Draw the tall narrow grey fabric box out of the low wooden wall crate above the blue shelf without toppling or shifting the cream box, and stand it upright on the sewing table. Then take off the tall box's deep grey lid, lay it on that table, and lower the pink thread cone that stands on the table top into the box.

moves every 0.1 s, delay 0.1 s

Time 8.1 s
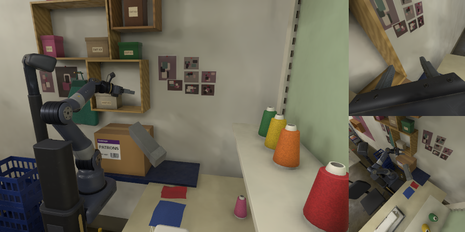C515 R435549573578525557558501419066e380553457

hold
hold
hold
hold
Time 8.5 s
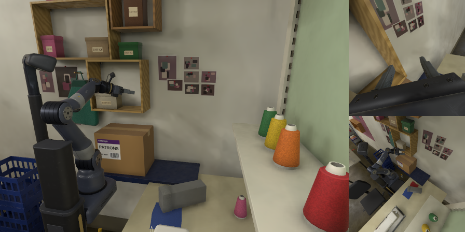C515 R435549573578525557558501419066e380553457

hold
R502501499499501500540
R506505496498504501540
R511509492497508502538
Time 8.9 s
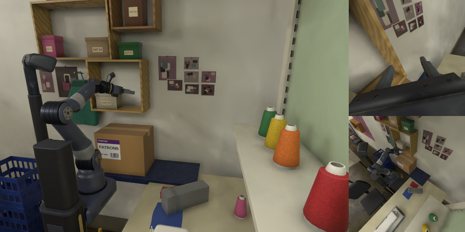C515 R435549572579525556558501418072e380553457

R516514487497513505500
R519518483497516507500
R520519482497517507500
R520519481497518507500
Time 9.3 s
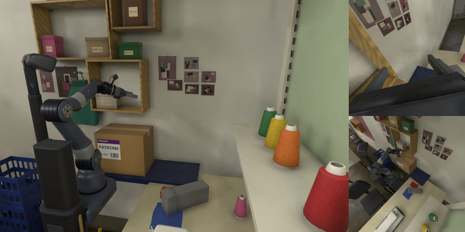C515 R442555567585533540543500410108e378551460

R520519481497518507500
R520520481498518508500
R519520482499518508500
R518520482499518508500
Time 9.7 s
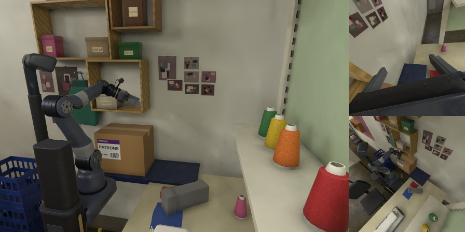C515 R451563558589543516517500402110e375547468

R518520482500518508500
R518520482500518508500
R517520482500518507500
R517520482501518507500
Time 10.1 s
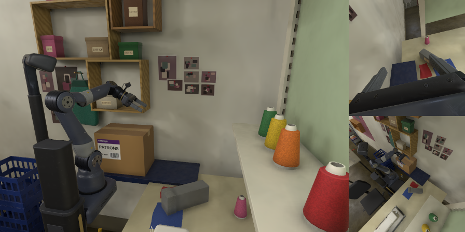C515 R458572550584554492490500400110e373544478

R516520483502517507500
R516520483502517508500
R515520483503518507500
R515520483504518507500
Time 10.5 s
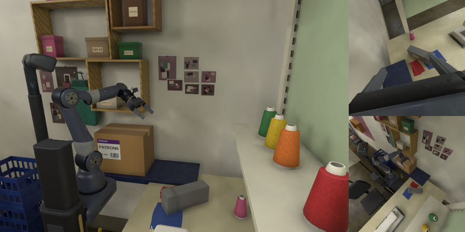C515 R466581543572563472464499407110e375541489

R515521484504517507500
R515520485504517506500
R514521484504518506500
R514520484505518506500
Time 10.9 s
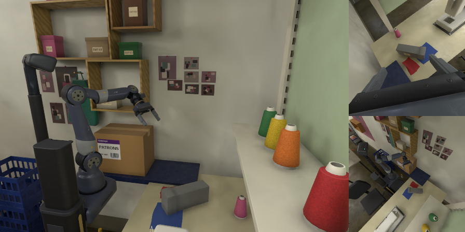C515 R472590535556572459441500420110e381540499

R514520485505517505500
R514520486506517504500
R514521486506517504500
R514521486506517504500
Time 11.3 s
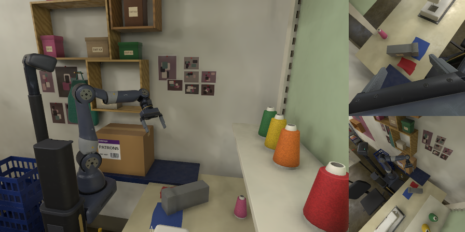C515 R479599528537580452421500438110e389540507

R514521486507517504500
R513521486507517503500
R513521487507518503500
R514521488508518502500
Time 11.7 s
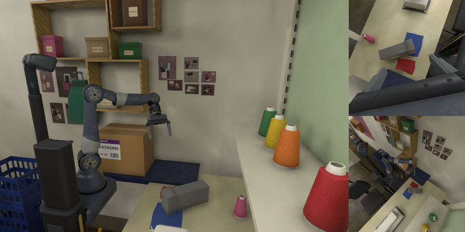C515 R485609522520586453408500461110e399541511

R514521487508517501500
R513522487508517501500
R514522488508517501500
R515522488507517500500
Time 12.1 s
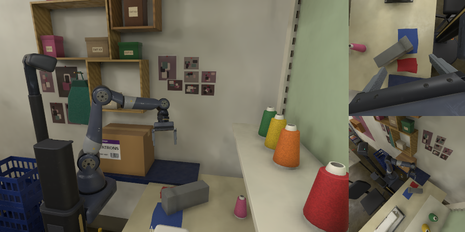C515 R491618517505592460401500488110e410543513

R514521488507517499500
R513521488508517499500
R514521488508517499500
R514522488508517498500
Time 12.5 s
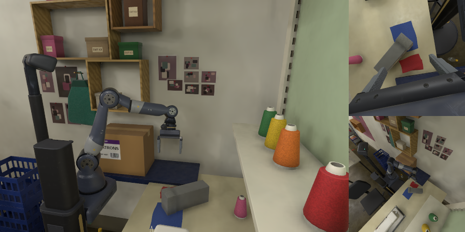C515 R497628511496596471401500514110e420547511

R514522489507517497500
R514521489507517497500
R515522488507517496500
R515522488507517496500
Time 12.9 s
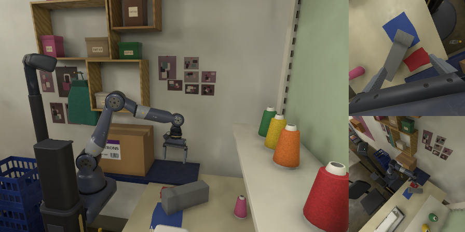C515 R504638506493598484408500540110e428550508

R515522488507518495500
R515522488506517495500
R514521489505516495500
R513519490505515495500
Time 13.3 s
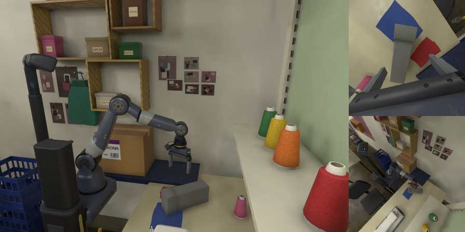C515 R511648501496600495422500563110e435554504

R510515492504512496500
R506510494502508497500
R503505497501504498500
hold
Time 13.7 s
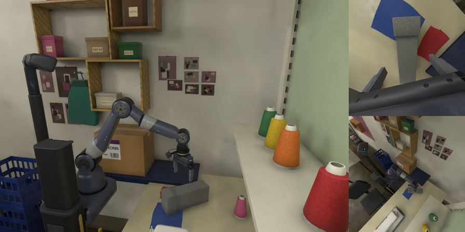C515 R515655497502600501435500576110e439557501

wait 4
R499499501
hold
hold
hold
R498508501501504499500
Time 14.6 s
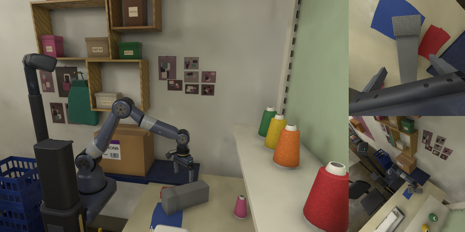C515 R516655497502600502436500577110e439557501

R498518501502509497500
R499528501503513496500
R499536501503515495500
R501544501502512496500
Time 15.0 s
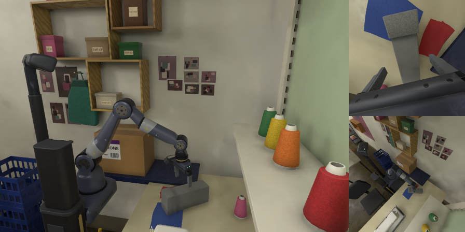C515 R515665497507600504448500585110e440558500

R503548502501508497500
R504545503
R503539503500501499496
R503528501
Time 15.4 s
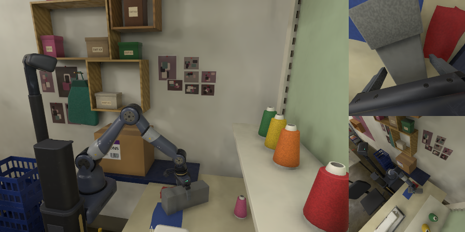C515 R516685498511599505457500590109e449565500

R502520501500500500496
R501510501
R500502500500500500496
hold
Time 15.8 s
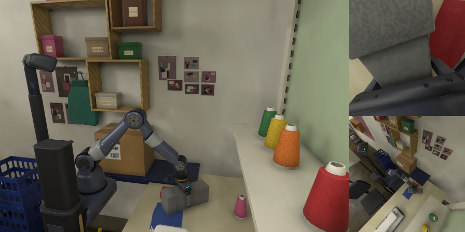C515 R517692498511599505457500590098e454571500

R499499500500500499496
hold
R499499500500500500496
hold
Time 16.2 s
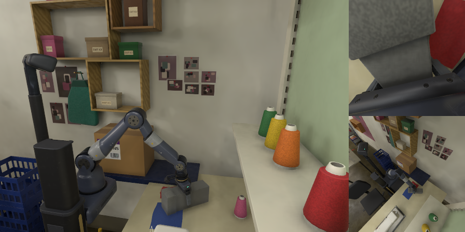C515 R517692498511599505457501590090e454570500

R499499500500500500496
hold
R500500501500500500496
hold
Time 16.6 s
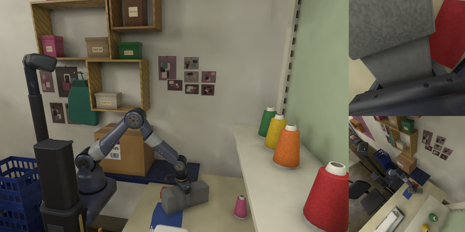C515 R517692498511599505457500590082e454570500

R499499500500500500496
R499499500
R499499500500500500496
hold
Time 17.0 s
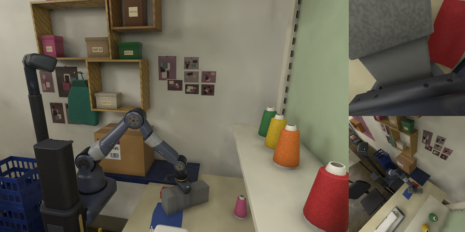C515 R517692498511599505457500590076e454570500

R499499500500500500496
hold
R500500500500500500496
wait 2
R499492501
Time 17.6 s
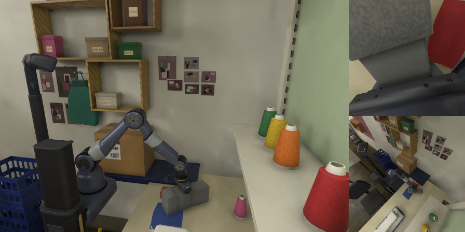C515 R517692498511599505457500590075e454571500

R499483501499498501500
R501476502498495503500
R503472504496492506500
R503472505494490509500
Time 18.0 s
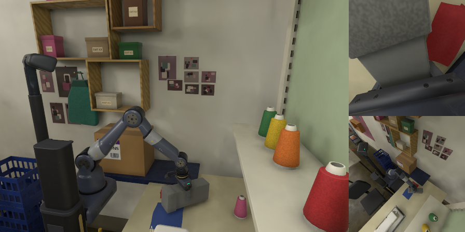C515 R518686499509600504454500589075e452568500

R504473505493488511500
R505479505493487511500
R506483506492487511500
R506485505492487510500
